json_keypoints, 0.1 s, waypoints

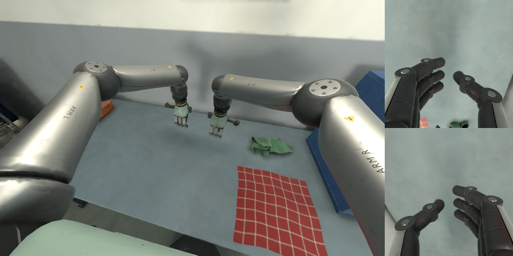R 662 -10 152, 13 -2 -99, -98 18 -13, 14, tips 0 -16 145, 23 15 147, 0 15 147, -23 15 147. L 695 185 156, 13 -3 -99, 98 -16 13, 13, tips 0 16 145, 23 -15 147, 0 -15 147, -23 -15 147. Base. Head 12 45. Camera 138 18 693, 69 15 -71, 21 -98 0
{"right": {"points": [646.7, -7.5, 271.2, 678.4, -13.0, 154.4, 645.5, -7.0, 150.0], "thumb": [0.0, -16.3, 144.5], "index": [23.0, 14.9, 146.5], "middle": [0.0, 15.2, 146.8], "ring": [-23.0, 15.0, 146.6]}, "left": {"points": [680.3, 188.4, 275.0, 711.6, 182.1, 158.1, 679.0, 187.5, 153.8], "thumb": [0.0, 16.3, 145.1], "index": [23.0, -14.9, 146.5], "middle": [0.0, -14.6, 146.8], "ring": [-23.0, -15.2, 146.7]}, "base": [0.0, 0.0, 0.000], "head": [0.209, 0.784]}

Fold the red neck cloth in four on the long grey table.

{"right": {"points": [646.1, -8.2, 271.9, 677.9, -13.7, 155.0, 644.4, -7.6, 150.7], "thumb": [0.0, -16.7, 144.7], "index": [23.0, 14.8, 146.7], "middle": [0.0, 15.3, 146.9], "ring": [-23.0, 15.2, 146.9]}, "left": {"points": [679.5, 189.5, 275.5, 711.1, 182.3, 158.8, 678.6, 187.8, 154.4], "thumb": [0.0, 17.1, 145.0], "index": [23.0, -15.3, 147.0], "middle": [0.0, -14.9, 146.9], "ring": [-23.0, -14.7, 147.0]}, "base": [-15.8, -45.2, -0.008], "head": [0.202, 0.780]}
